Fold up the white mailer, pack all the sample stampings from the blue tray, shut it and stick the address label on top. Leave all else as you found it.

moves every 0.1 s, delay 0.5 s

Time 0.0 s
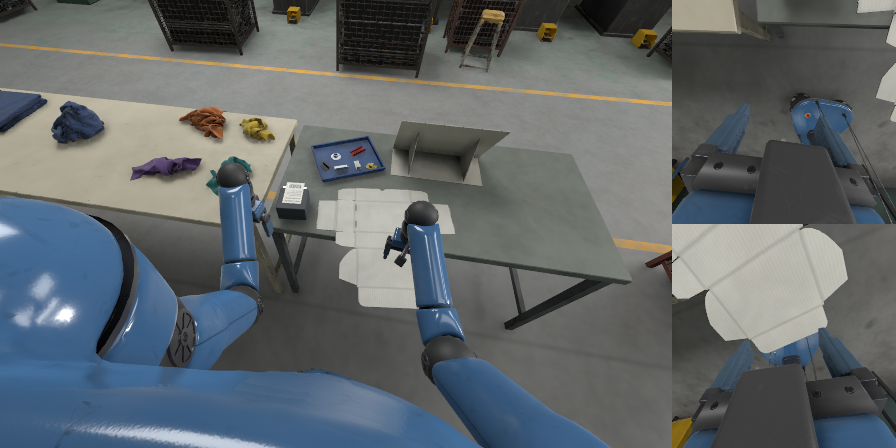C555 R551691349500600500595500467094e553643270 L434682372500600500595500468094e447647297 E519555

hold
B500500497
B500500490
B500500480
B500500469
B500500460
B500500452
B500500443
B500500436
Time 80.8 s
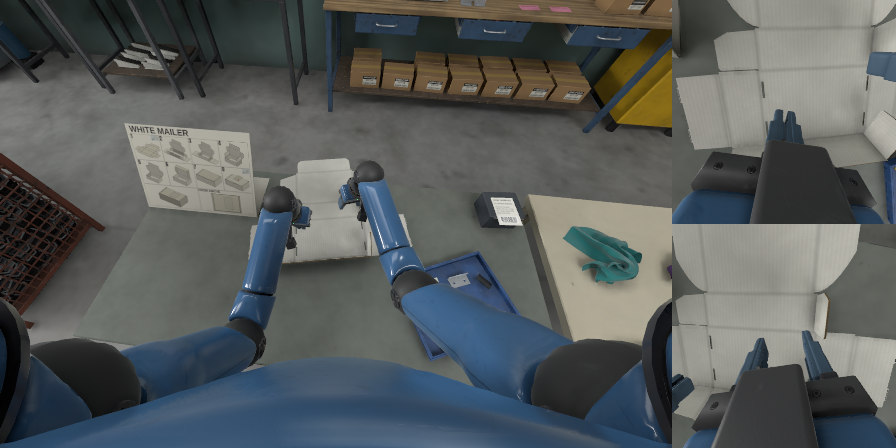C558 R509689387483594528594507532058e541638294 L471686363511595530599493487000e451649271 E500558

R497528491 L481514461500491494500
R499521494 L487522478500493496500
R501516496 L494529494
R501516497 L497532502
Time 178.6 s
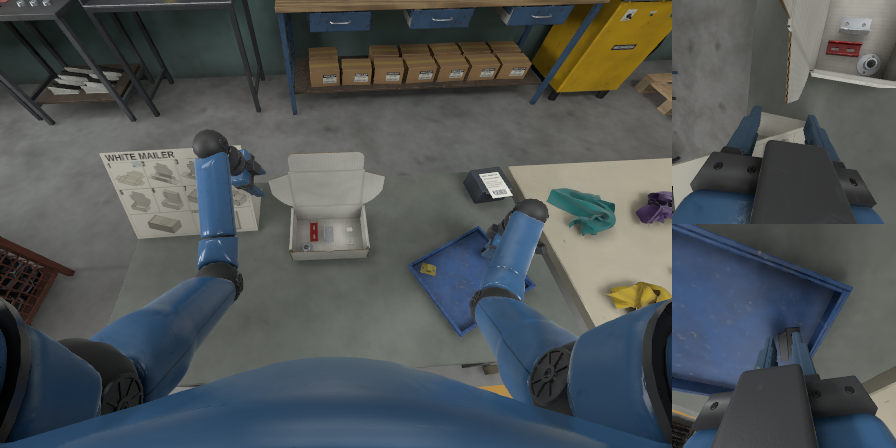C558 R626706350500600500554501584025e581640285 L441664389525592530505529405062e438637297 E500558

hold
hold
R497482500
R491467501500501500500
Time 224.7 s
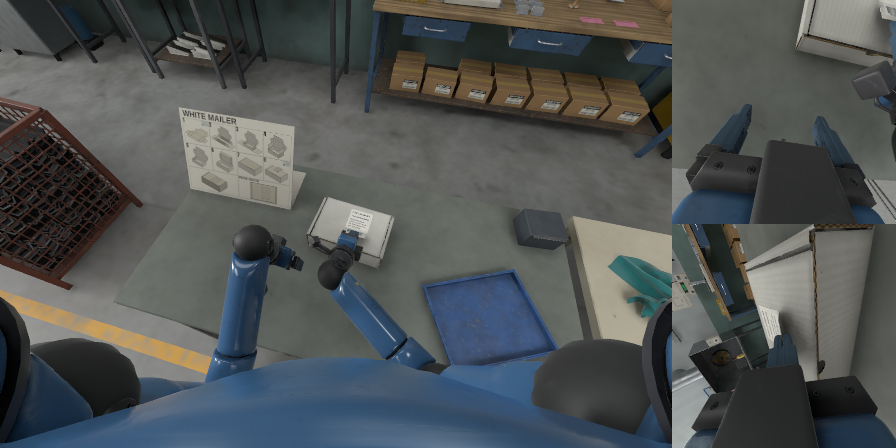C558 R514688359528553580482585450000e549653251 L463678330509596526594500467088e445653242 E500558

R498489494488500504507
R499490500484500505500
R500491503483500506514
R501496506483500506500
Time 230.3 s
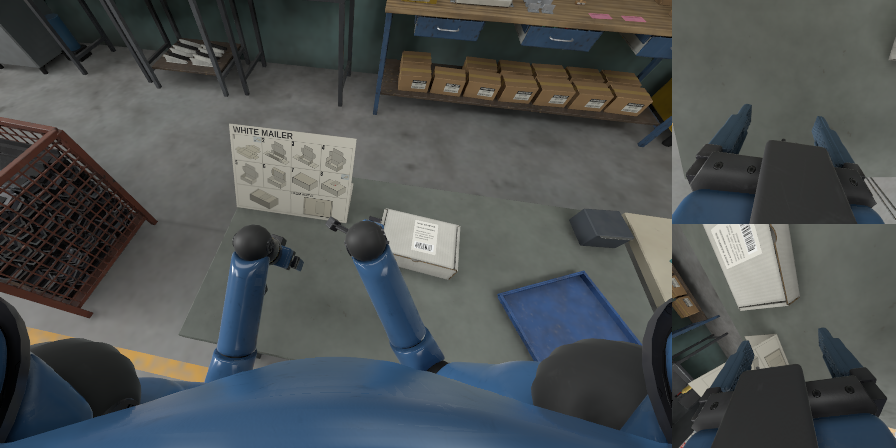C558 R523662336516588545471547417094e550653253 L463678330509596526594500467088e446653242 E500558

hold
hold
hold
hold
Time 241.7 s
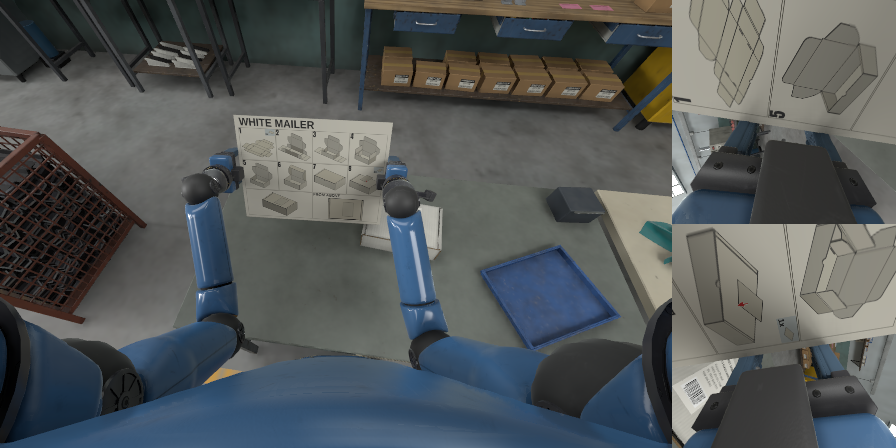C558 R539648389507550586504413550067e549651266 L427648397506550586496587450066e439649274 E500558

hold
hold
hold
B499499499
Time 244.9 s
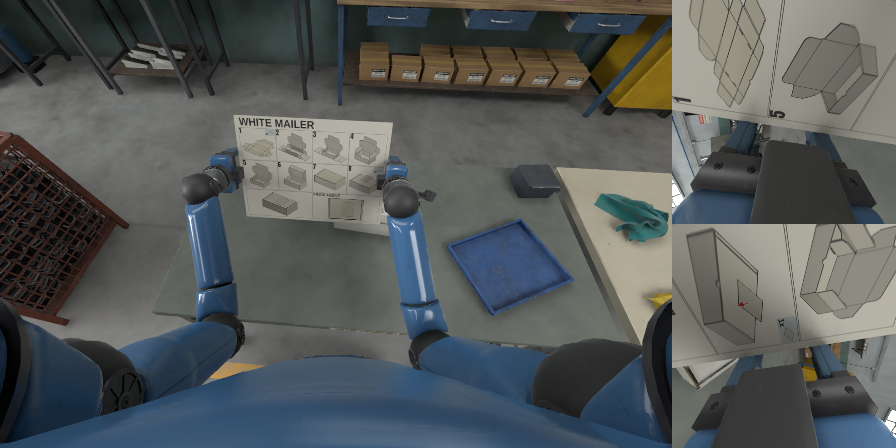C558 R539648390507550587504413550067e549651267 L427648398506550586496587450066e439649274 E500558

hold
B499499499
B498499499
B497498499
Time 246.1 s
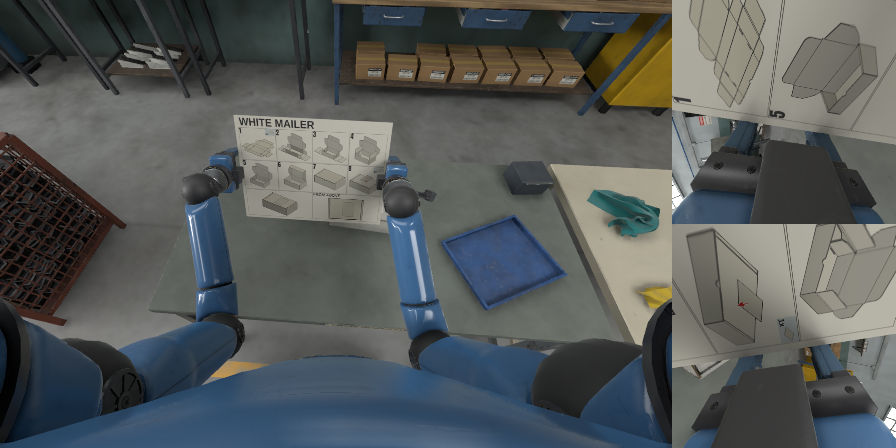C558 R539648390507550587504413550067e550651267 L427648398506550586496587450066e440649274 E500558

B492494497
B493493497
B493493497
B492493497
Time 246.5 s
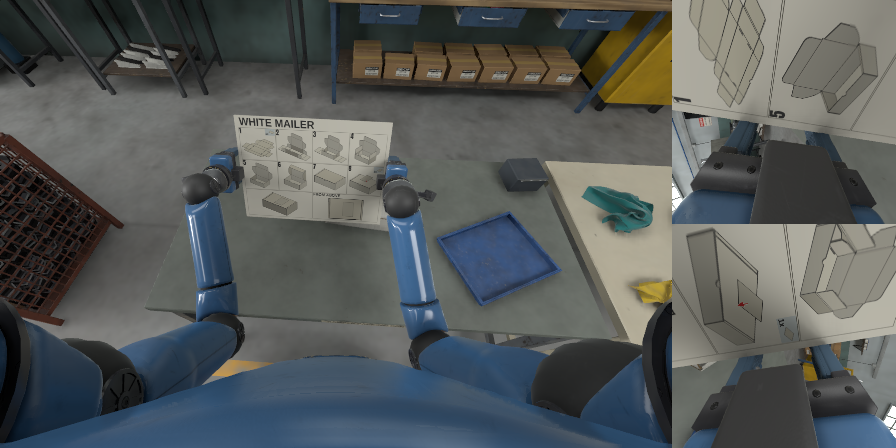C558 R539648389507550586504413550067e549651266 L427648397506550586496587450066e440649274 E500558

B492493497
B493493497
B493493497
B493494497
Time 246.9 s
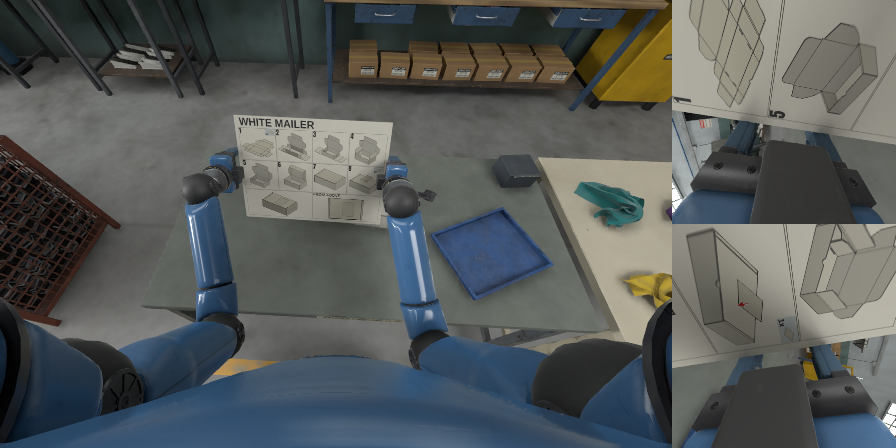C558 R539648389507550586504413550067e549651267 L427648398506550586496587450066e439649274 E500558

B493494497
B494494497
B494495498
B495496498
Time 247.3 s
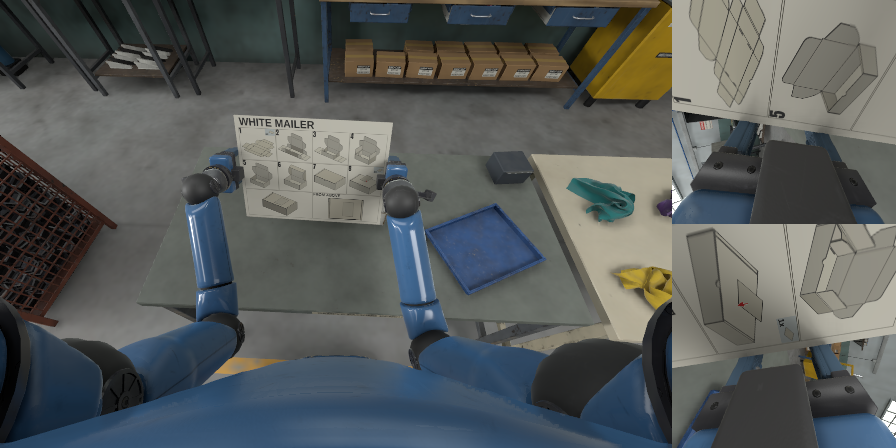C558 R539648389507550587504413550067e549651267 L427648398506550586496587450066e439649274 E500558

B496496498
B497496498
B497497499
hold
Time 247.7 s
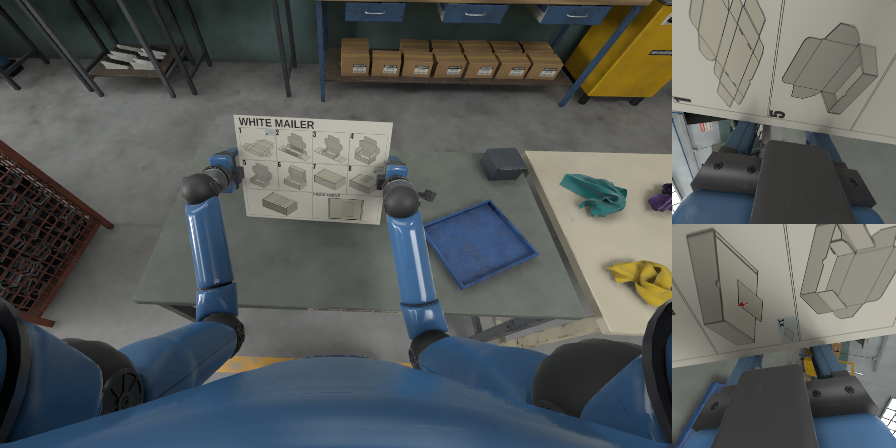C558 R539648389507550586504413550067e549651267 L427648397506550586496587450066e439649274 E500558

B499499499
hold
B499499500
B498499500
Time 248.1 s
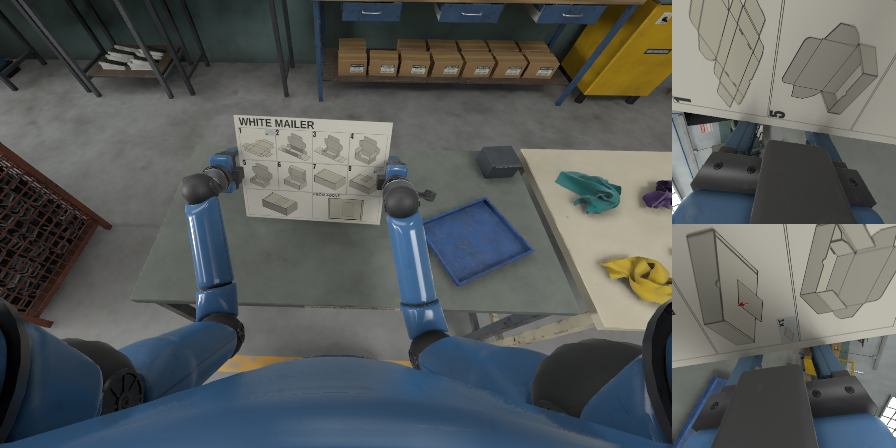C558 R539648390507550587504413550067e550651267 L427648398506550586496587450066e440649274 E500558

B497498499
B496496498
B495495498
B494494498
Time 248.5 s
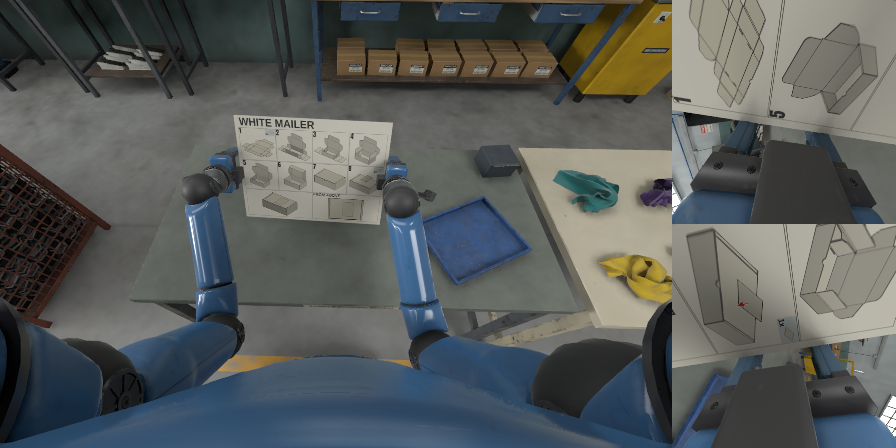C558 R539648389507550586504413550067e549651267 L427648397506550586496587450066e439649274 E500558

B494494497
B493494497
B492494497
B492493497
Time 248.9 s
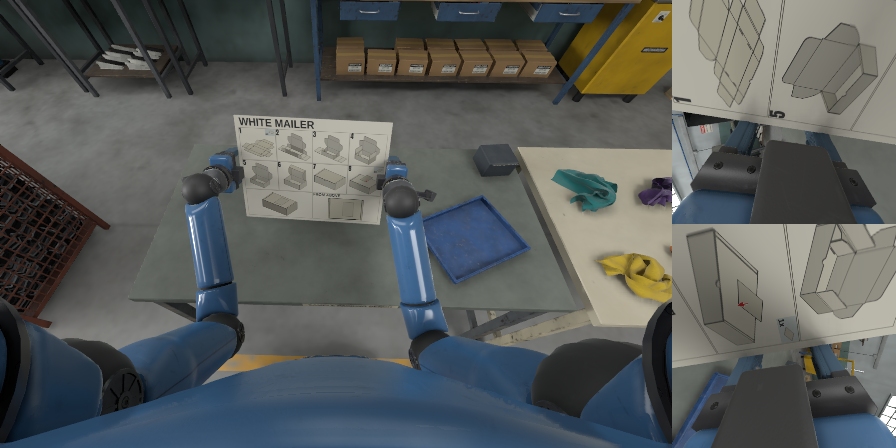C558 R539648389507550586504413550067e550651266 L427649397506550586496587450066e440649274 E500558

B493493497
B493493497
B494494497
B494495497
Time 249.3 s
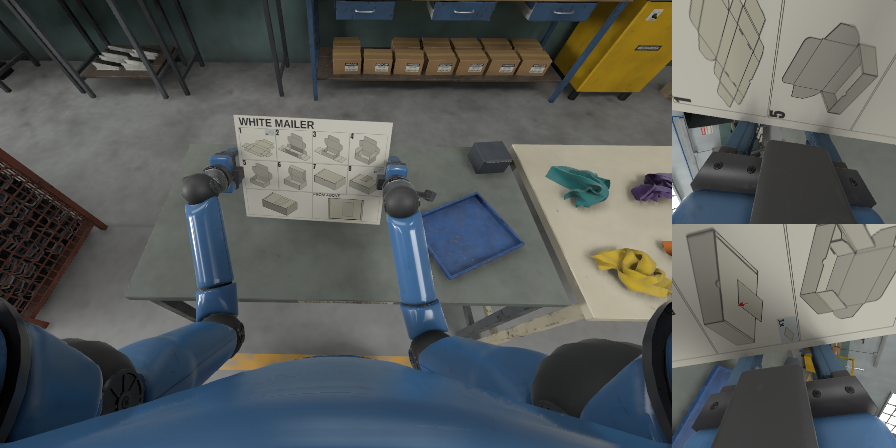C558 R539648389507550586504413550067e549651266 L427648397506550586496587450066e439649274 E500558

B495495498
B496496499
B497497499
hold
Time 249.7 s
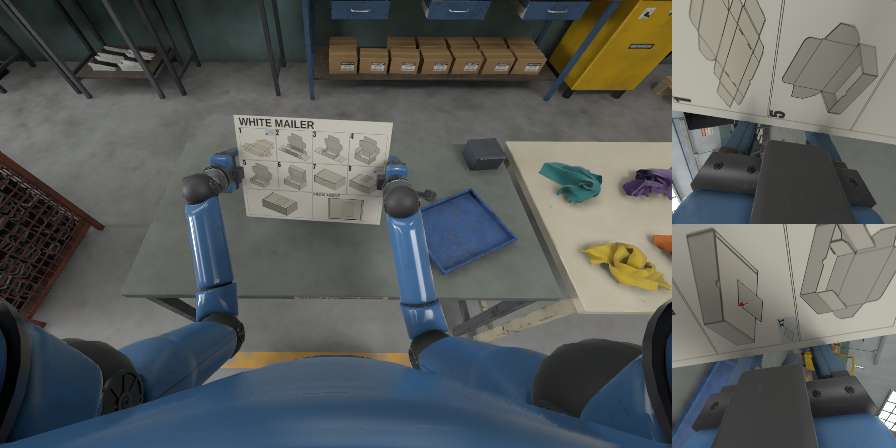C558 R539648389507550587504413550067e549651267 L427648398506550586496587450066e439649274 E500558

hold
hold
hold
hold
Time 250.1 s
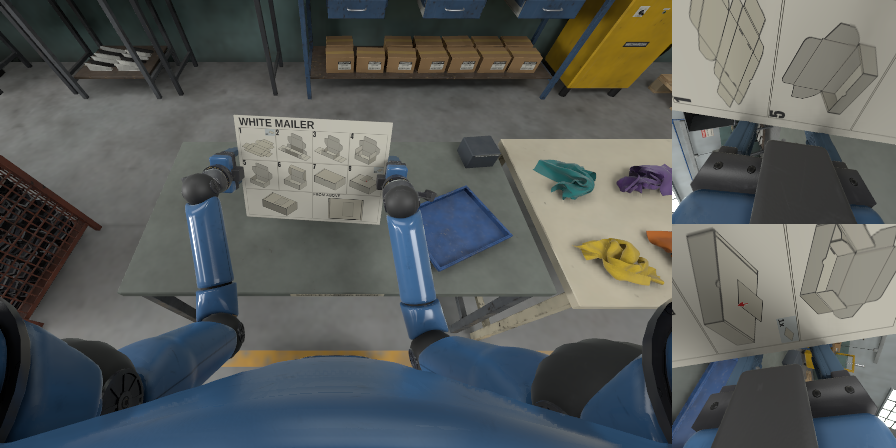C558 R539648389507550586504413550067e549651267 L427648398506550586496587450066e439649274 E500558

hold
hold
R501498487500498500500 L516499482500499500500
R509499475500497500500 L524500464500498500500
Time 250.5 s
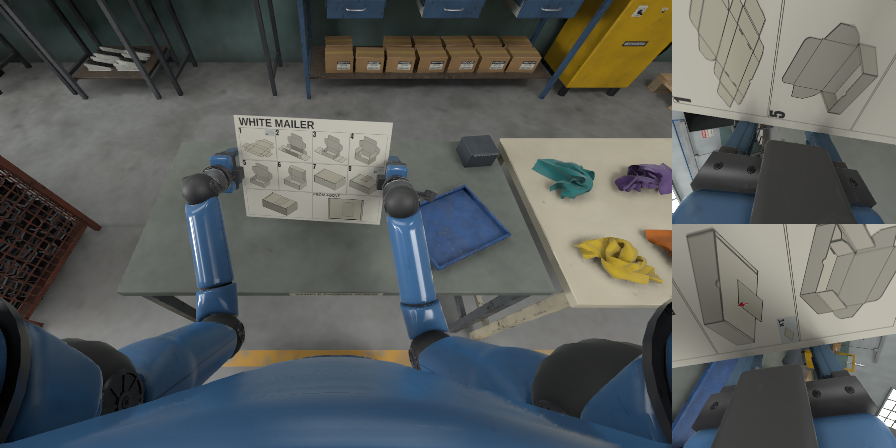C558 R539648389507550586504413550067e549651267 L427648397506550586496587450066e439649274 E500558

R512499470500496500500 L527500456500497500500
R513500470500496500500 L528500456500497500500
R512504471500496501500 L527505458500498499500
R510511474500496501500 L525512462500498499500
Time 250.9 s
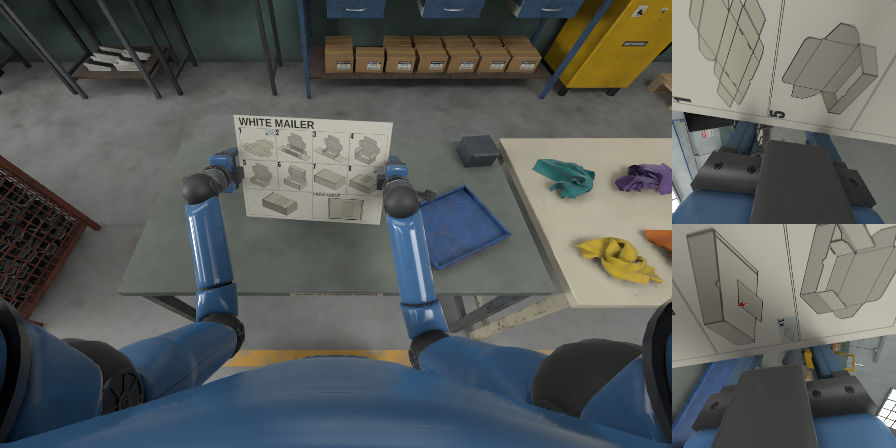C558 R539648389507550586504413550067e549651267 L427648398506550586496587450066e439649274 E500558

R505524481500497500500 L520525473
R501536489500498500500 L516537484500499500500
R496543496 L511543494
R494543501 L509544500
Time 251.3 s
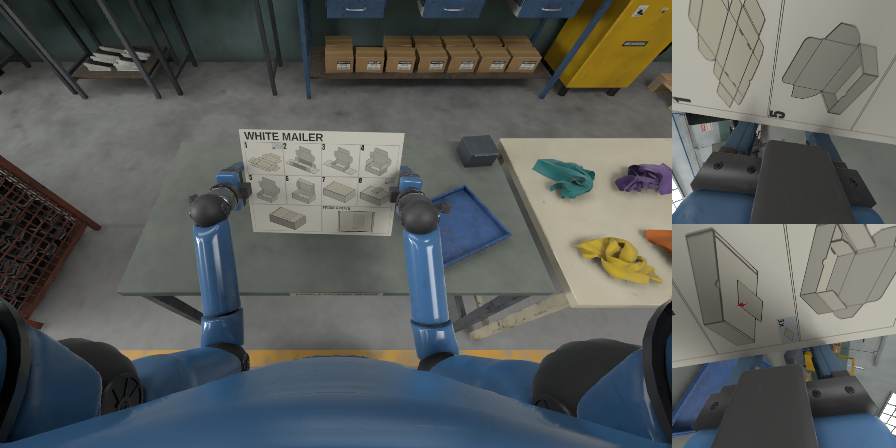C558 R546649380504550587502413550067e553653255 L433649383502550586498586450066e444653258 E500558

R492538503 L508539503
R492531503 L508531503
R492520501 L507520501
R492510500 L507510500
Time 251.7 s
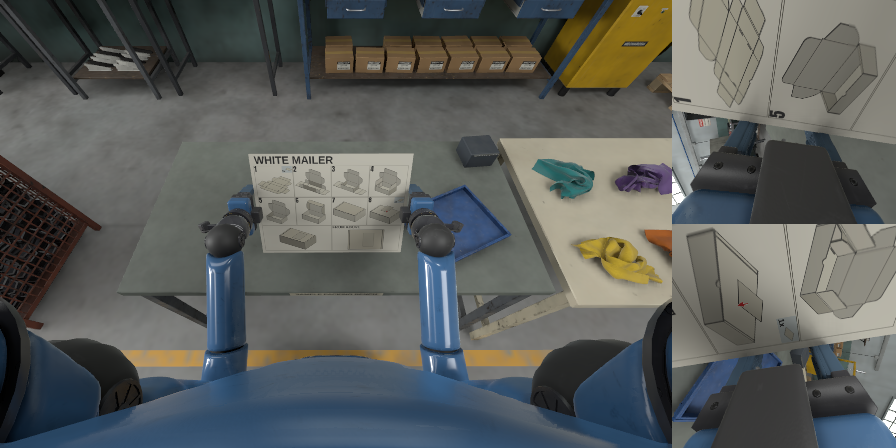C558 R553659370500550587500413550067e553653243 L440659369499550586500586450066e446653242 E500558

hold
hold
hold
L508500500
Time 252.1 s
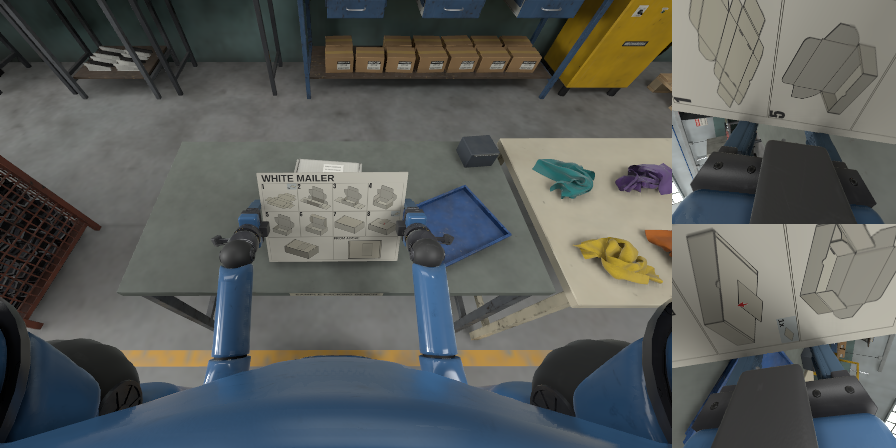C558 R553676371500550587500413550067e554653240 L441676370499550587500587450066e446653239 E500558

R494499499 L506499500
R504497498 L496497499
R514492494 L485493495
R521482482 L479483482
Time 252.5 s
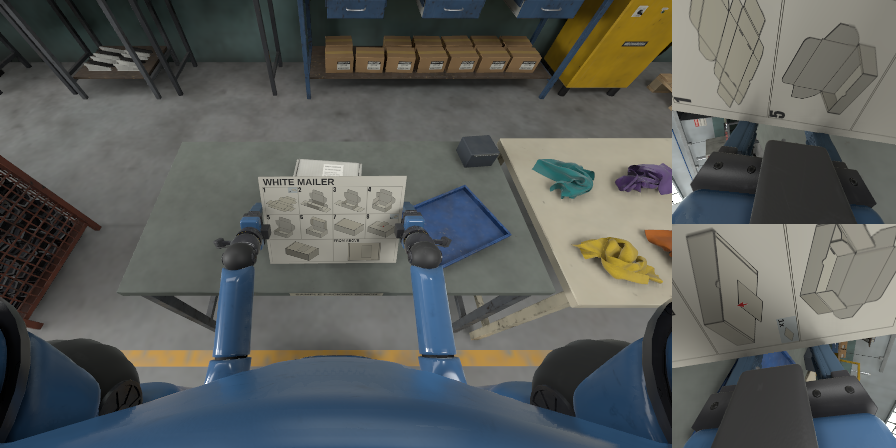C558 R553679371500550587500413550067e553653241 L441679370499550586500586450066e446653239 E500558

R521472469 L480472468
R519468462501500500500 L481467461
R517469464 L482469463
R511481478 L489481478
R504494494
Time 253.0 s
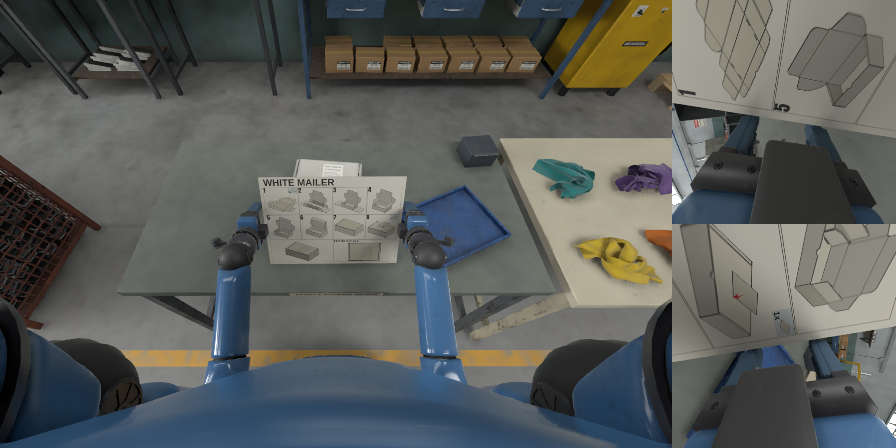C558 R556677370499550587500413550067e553653239 L438677369500550586500586450066e446653239 E500558

L499501502500500500500
hold
hold
hold
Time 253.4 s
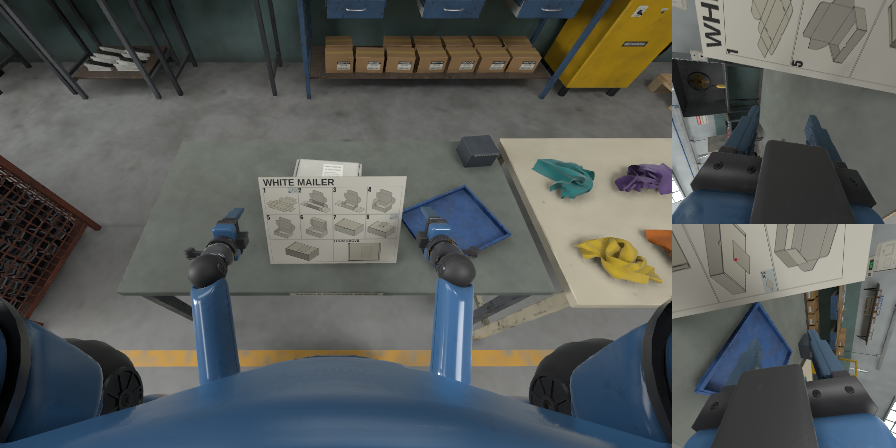C558 R564664356499549587500413549067e550652228 L430665354500550586500586450066e450652228 E500558

hold
R500499499 L500499499
R500499499 L499499499
hold
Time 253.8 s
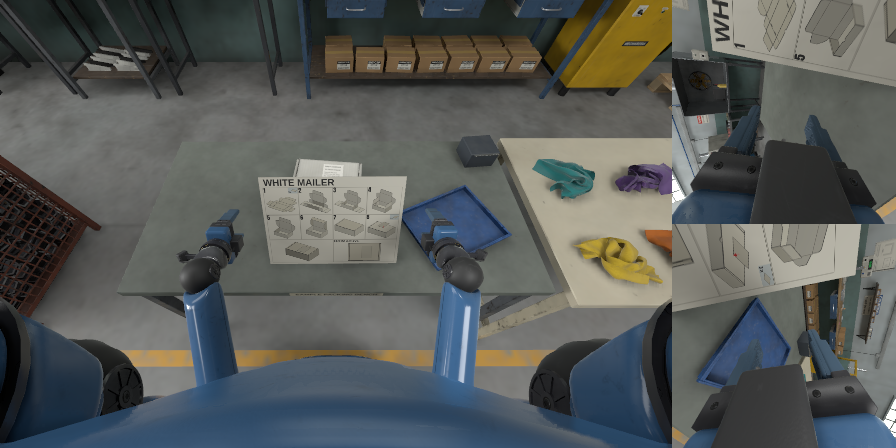C558 R565663354499550587499413550067e549651226 L429663352500550587500587450066e451651226 E500558

L500500500
hold
hold
hold
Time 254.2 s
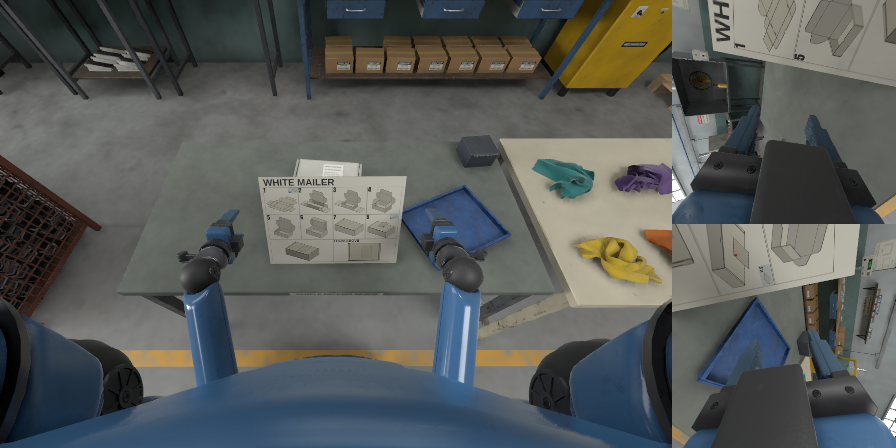C558 R565663354499549587499413549067e549651227 L429663353500550587500587450066e451651227 E500558

hold
hold
hold
hold
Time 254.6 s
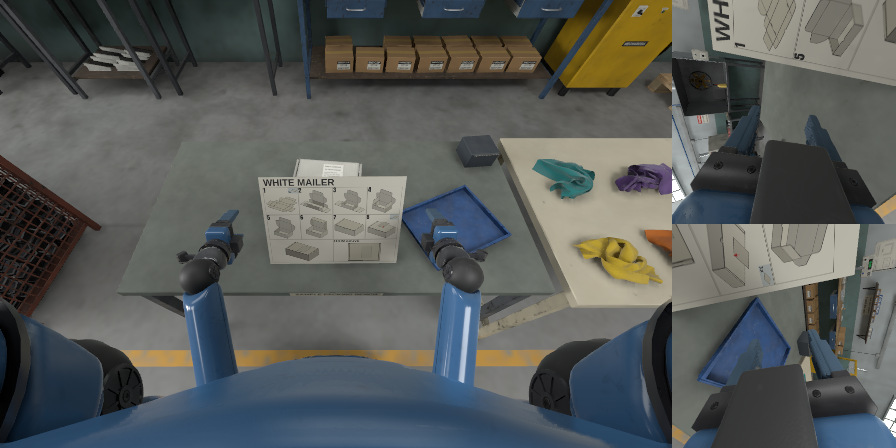C558 R565663354499550587500413549067e549651226 L428663352500550587500587450066e451651227 E500558

hold
hold
hold
hold
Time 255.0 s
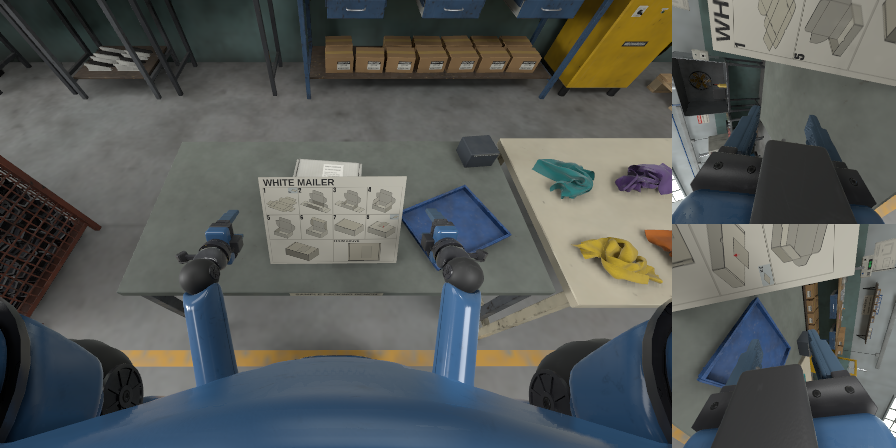C558 R565663354499549587500413549067e549651226 L429663352500550587500587450066e451651227 E500558

hold
hold
hold
hold
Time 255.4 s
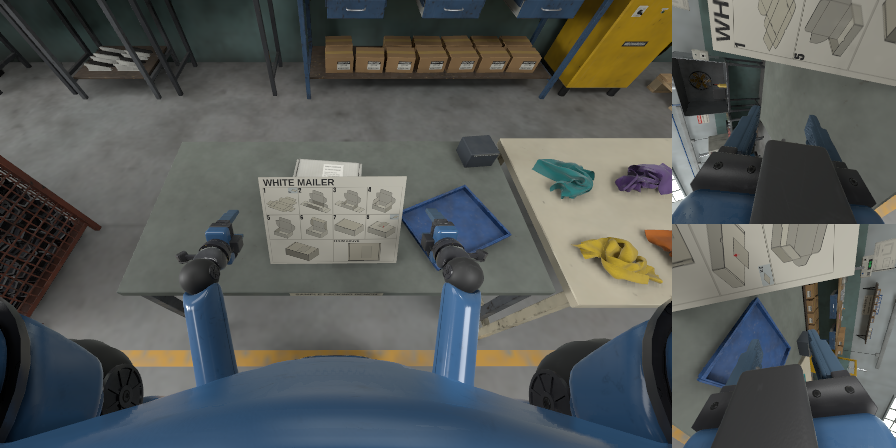C558 R565663354499549587500413549067e549651226 L428663352500550587500587450066e451651227 E500558

done
